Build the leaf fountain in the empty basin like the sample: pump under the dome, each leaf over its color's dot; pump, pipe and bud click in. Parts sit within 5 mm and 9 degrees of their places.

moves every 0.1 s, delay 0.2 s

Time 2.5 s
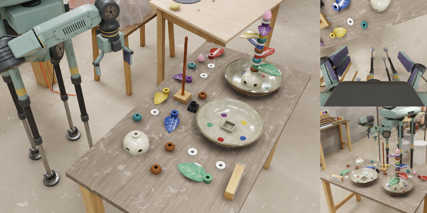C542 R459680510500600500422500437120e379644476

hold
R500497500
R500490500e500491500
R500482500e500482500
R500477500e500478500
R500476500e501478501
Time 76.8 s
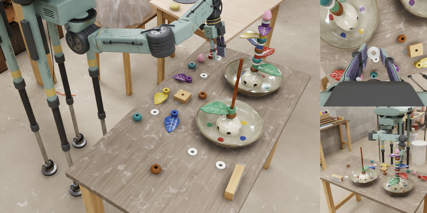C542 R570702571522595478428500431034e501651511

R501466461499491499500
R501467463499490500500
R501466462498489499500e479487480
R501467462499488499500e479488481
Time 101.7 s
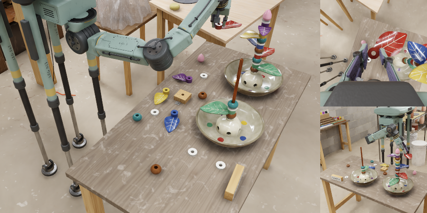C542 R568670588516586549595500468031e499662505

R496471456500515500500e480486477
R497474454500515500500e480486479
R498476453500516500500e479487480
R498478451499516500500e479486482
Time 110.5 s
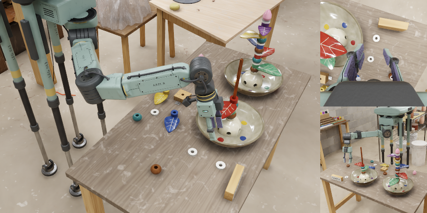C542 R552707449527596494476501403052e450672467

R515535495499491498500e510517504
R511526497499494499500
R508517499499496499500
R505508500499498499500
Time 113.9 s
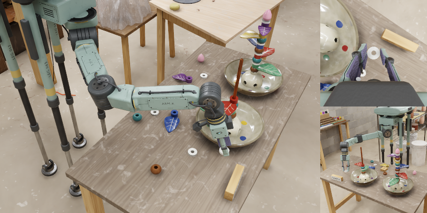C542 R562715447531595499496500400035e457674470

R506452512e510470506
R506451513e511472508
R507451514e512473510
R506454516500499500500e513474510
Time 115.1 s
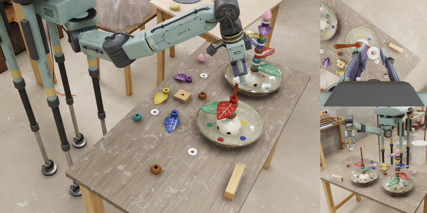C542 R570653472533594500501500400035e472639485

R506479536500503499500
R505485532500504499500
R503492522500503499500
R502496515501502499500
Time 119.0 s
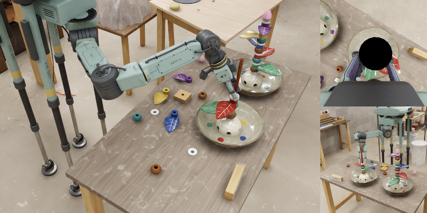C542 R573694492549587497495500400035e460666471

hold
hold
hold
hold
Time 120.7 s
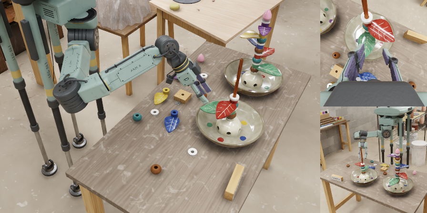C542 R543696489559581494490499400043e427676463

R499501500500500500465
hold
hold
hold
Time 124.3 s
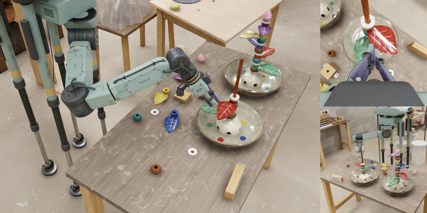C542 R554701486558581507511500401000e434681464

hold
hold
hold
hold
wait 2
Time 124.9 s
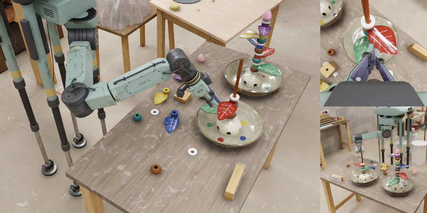C542 R554701485558581508514500401000e434681464

hold
R500500502500503500500e498494499
R498500504500506500500e497495499
R491497504500508500500e494496499
R485494504500508500500e490495499
R479491505500509500500e484493498
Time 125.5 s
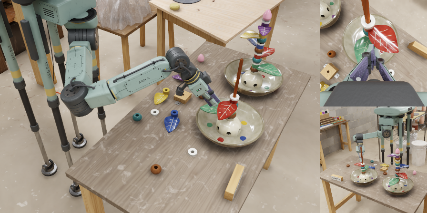C542 R552701487559581504506500400000e433679464

R476490506500510500530
R481493504500508501500
R488495503500506500500
R494497501
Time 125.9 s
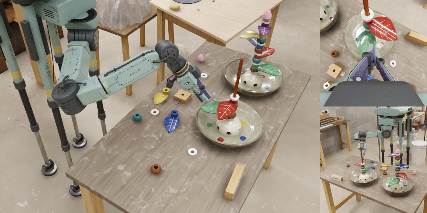C542 R543697489559581496493500400005e426676463

hold
hold
hold
hold
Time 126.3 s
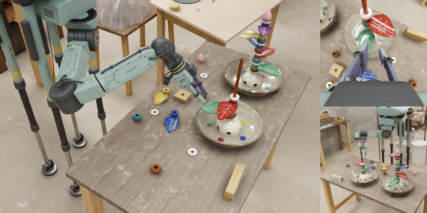C542 R542696489559581494490500400030e425676463

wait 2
R502497508500502500528
R503496517500503500500
R505503528500502501500
R507512537501501503500e525495502
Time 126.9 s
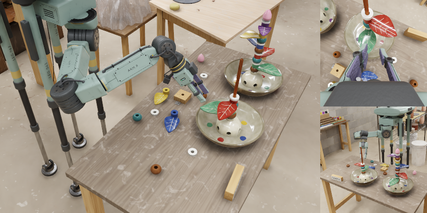C542 R542695493559581493488500401038e428675463

R508519542501499504500
R508521544500497504500
R508523546500495506500e534499506
R507524544501494506500e533499508
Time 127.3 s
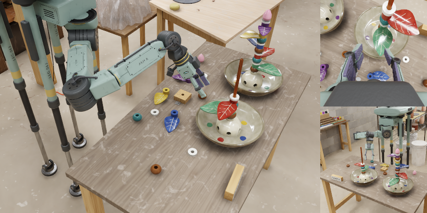C542 R546702511554584494489500401058e440674465

R507525542501496504500e531504509
R507527541501498503500e532508511
R506529539e530509512
R505530536500500501500
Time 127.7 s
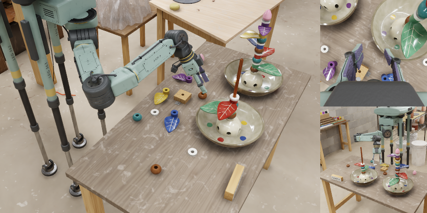C542 R549714529548587498495500400058e455675469

R503524527
R502519520500500501500
R501512512
R501506506
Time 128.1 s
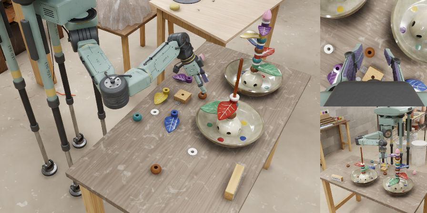C542 R551725542547588497495500400058e465680474

R500503503
hold
hold
hold
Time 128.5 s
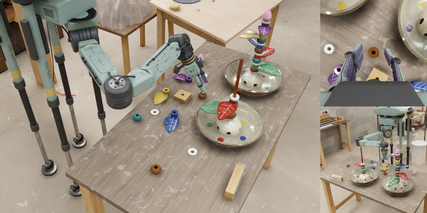C542 R551727544547588497495500400058e467681475

hold
R500507500
R500515500
R501519500e498507499
R500521500
R500517500500499500500
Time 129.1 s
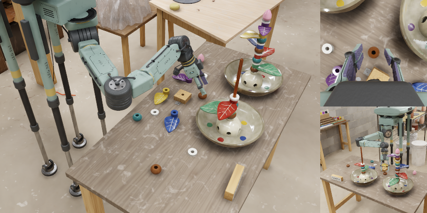C542 R551731544547588497495500400058e466683475

R500511500
R499506499
hold
R500500500
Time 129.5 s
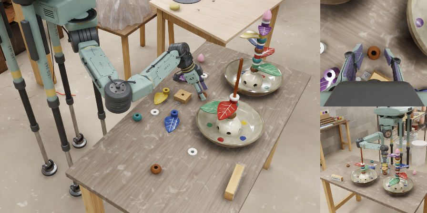C542 R551738544547588498496500400058e465686475

R500500500500500500477
hold
hold
hold
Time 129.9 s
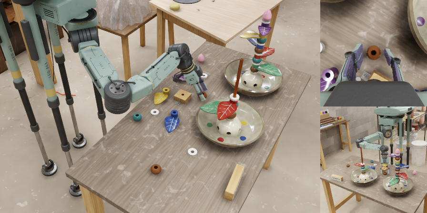C542 R551738544547588498496500400053e465686475

hold
hold
hold
hold
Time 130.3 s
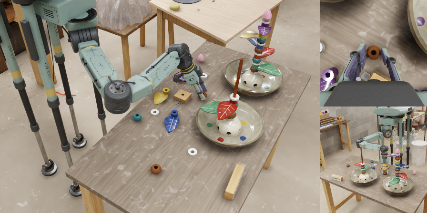C542 R551738544547588498496500400040e465686475

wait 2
R501490499500500501500
R502479497
R503468492500500501500e499482497
R505461487501500501500e498476497
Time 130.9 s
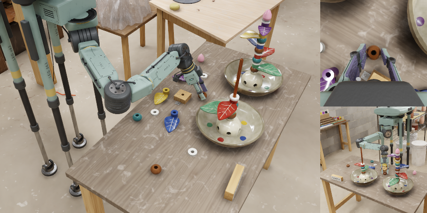C542 R551735543546589498496500400040e466684475

R506457484
R507455482500500501500
R508454482
R508454482e497474499
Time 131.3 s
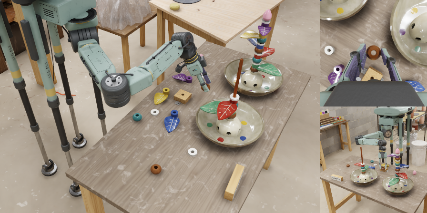C542 R553717538545589499496501400040e464674473

R508454481
R508454480
R507454481
R507455481e499478502
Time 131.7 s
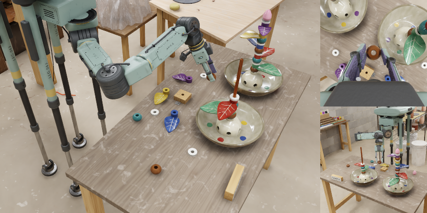C542 R557697529545589499496501400040e463664473

R507455482499500499500e499476503
R507454481499500498500e498478503
R506455481500499498500e499481504
R507455479500498498500e500481505
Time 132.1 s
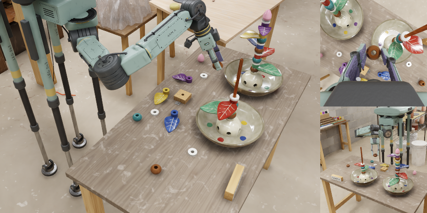C542 R560676521545589498496500400040e463654474

R508456476e503480507
R509459474e504480508
R512462469500502500500e506480510
R514467467e508482511
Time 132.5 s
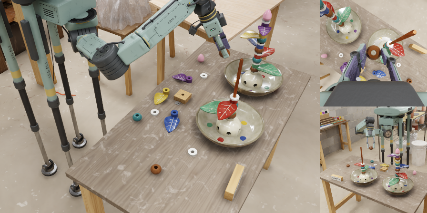C542 R563656511547588500498500400040e464646477

R516477469499502499500e508487510
R516486471499502498500e508492508
R512495479499501498500e505498504
R508500486499501498500e501501500
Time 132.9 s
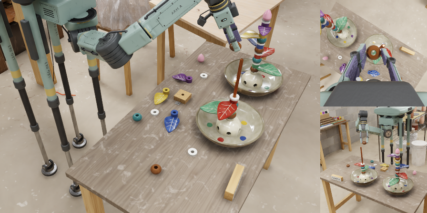C542 R569644497547588499496501400040e468640482

R505501493
hold
hold
hold
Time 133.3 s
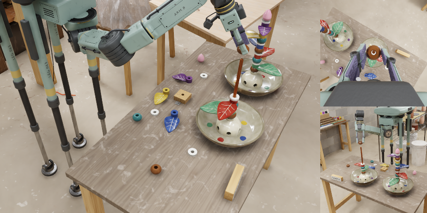C542 R572643492549587498495500400040e468640482

hold
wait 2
R500506500
R501511500
R501513500
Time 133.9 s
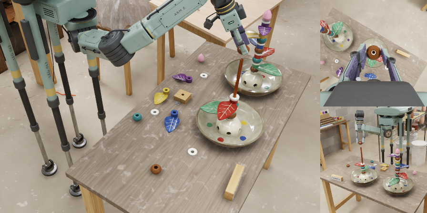C542 R572644492549587498495500400040e468641482

R500510501
R500508500
R500508500
R500509500
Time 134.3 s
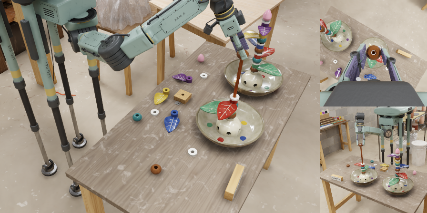C542 R573649492549587498495500400040e468644480

R500509499
R500510499
R500513500
R500517501e494508495
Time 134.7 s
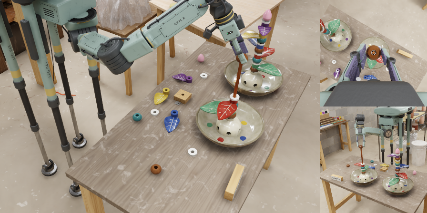C542 R573653492549587498495500400040e467646479

R500522501e494511494
R500528500e493517492
R500535499e493521491
R500536500e493521492
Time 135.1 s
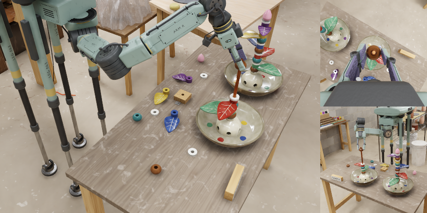C542 R573663492549587497495500400040e465652476

R500536500e493521493
R500536500e494521494
R500535501e495520495
R500531500e495518496
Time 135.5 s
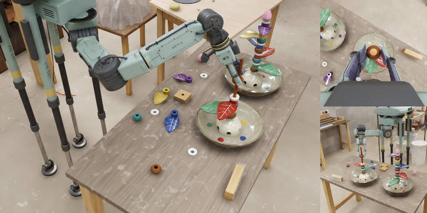C542 R573679492549587498495500400040e462661473

R499525500e496515497
R499517500e497510498
R500510500e496505498
R500504500
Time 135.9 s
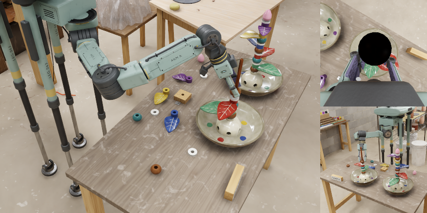C542 R573691492549587498495500400040e460668471

hold
R500501500
hold
hold
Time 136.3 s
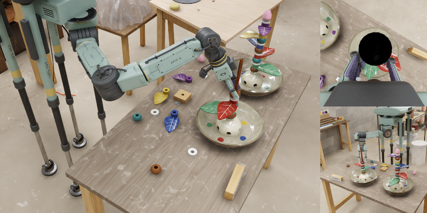C542 R573692492549587498495500400040e460668471

R500500500500500500516
hold
hold
hold
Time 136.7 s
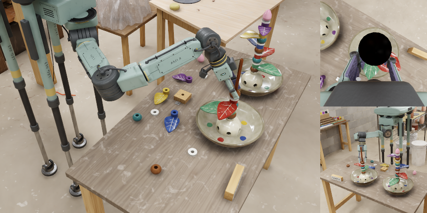C542 R573692492549587498495500400048e460668471

R499499500
R494494500
R487488501
R477487504500505499500
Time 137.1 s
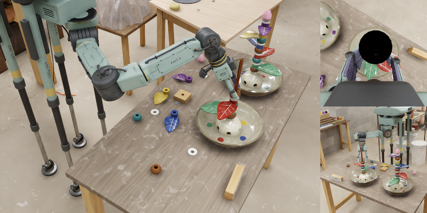C542 R572691492549587498495500400056e459668471

R470492508500511499500
R467504512500515500500e479496493
R466516516500516501491
R465523518500517500500
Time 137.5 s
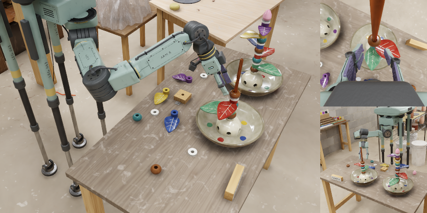C542 R560688495549587490481500402056e451666468

R464525518500517499500
R465527518500517498500e486506496
R466528517499518498500
R469527515499517499500
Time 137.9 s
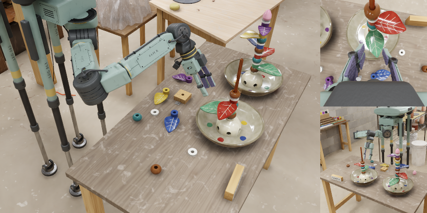C542 R544699503547585477456500410047e444669466

R470528514500518500500
R473528512501518501500e508504502
R476527511502517503500e508488502
R477526509502516503500e507484502
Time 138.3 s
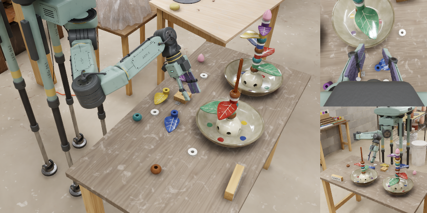C542 R531711509541584465434501425047e444672466

R478526508502516503500e508485502
R482522506502513502500e508491503
R484517505501510501500e505491502
R489512504501506500500e504491503
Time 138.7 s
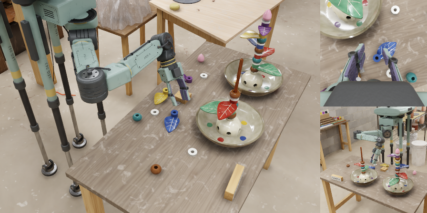C542 R522722513529586459418500442047e448666467

R494506502500503500500e503491502
R497503501e501493501
hold
hold
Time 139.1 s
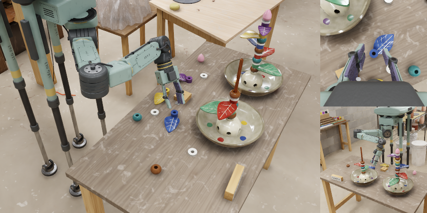C542 R518726514527586457415500447047e449662468

hold
hold
R500507500500501500500
R500515500
R500520500
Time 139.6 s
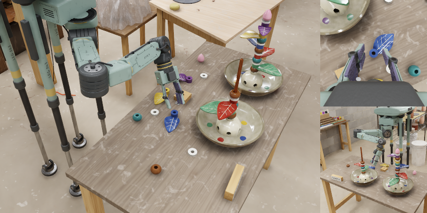C542 R518727514526587457415500448047e449663467

R500521500
R500518500
R500512500
hold
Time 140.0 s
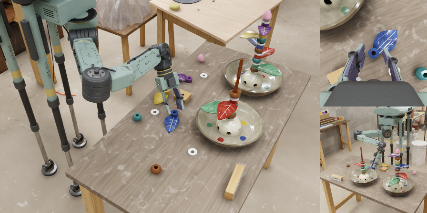C542 R518736514526586457414500448047e450668467

R500501500
R500500500
R500500500500500500474
hold
hold
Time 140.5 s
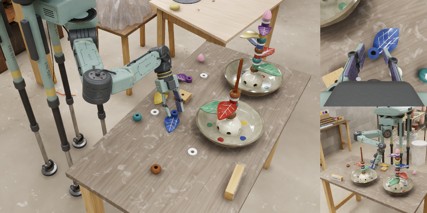C542 R518737514526587457415500448047e450669467

hold
hold
hold
hold
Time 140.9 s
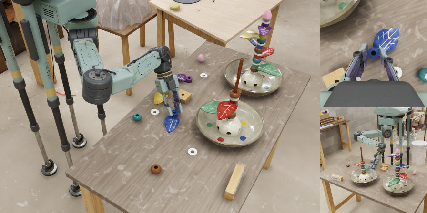C542 R518737514526587457415500448030e450669467

hold
hold
hold
R500490500500498500500e497489500
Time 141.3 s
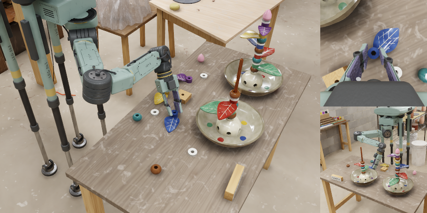C542 R518737514526587457415500448030e450669467

R502479499500495500500
R505467495501492501500
R509460491501490501500
R514456488502490502500e482479498
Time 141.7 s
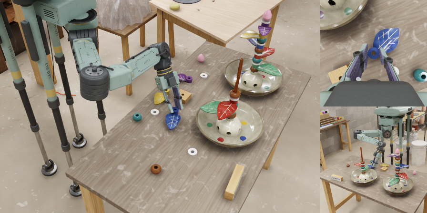C542 R519728513529587460418500442030e447663467

R517455486502490502500e485479500
R519454484502490502500e487483500
R519456482502491502500e491486501
R520456482501491501500e496485503
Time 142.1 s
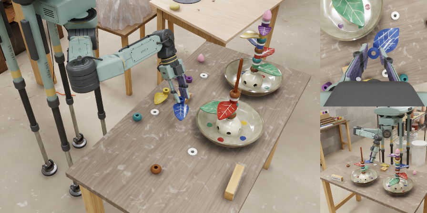C542 R526709507532589467428500430030e440655466

R521457483501491501500e500487503
R521456483501491501500e503488504
R521457484500490500500e505489504
R522456484499489499500e508488505
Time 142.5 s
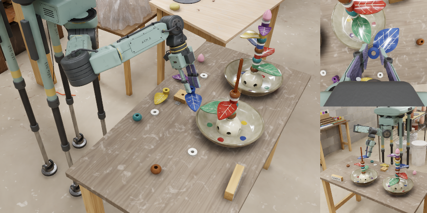C542 R535689499533591475439500421030e439649468

R522456485499489499500e510487506
R522457487499489499500e512488507
R524456488499488498500e515488508
R527457490498487497500e517488509
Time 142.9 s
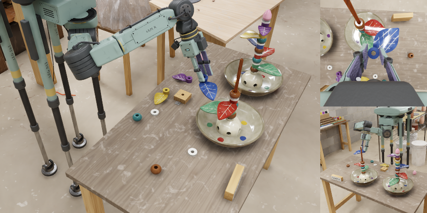C542 R545670493538590480453500412030e443644470

R530458493498486496500e521489510
R533462497498485496500e525490512
R536465500498485496500e528491515
R534473503499487496500e527494515
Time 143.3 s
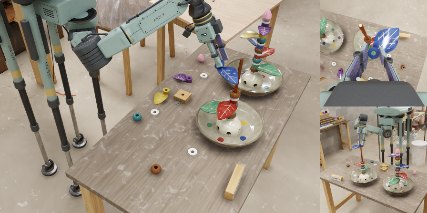C542 R558651489545589488474500404030e453639475

R531481505499489497500e525495515
R523490505499492498500
R516496504499495499500
R508499502
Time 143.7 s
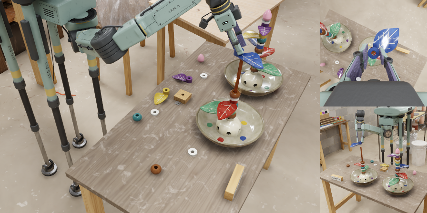C542 R571642491549587496491500400030e465636482

hold
hold
hold
hold
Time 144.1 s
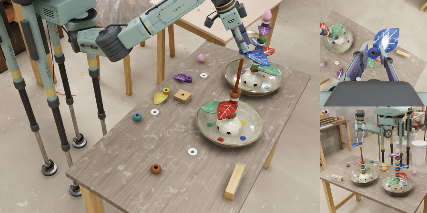C542 R573642492550587496492500400030e466636483

hold
R500500500
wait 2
R500506500
R499511500
R500512500
R500510500
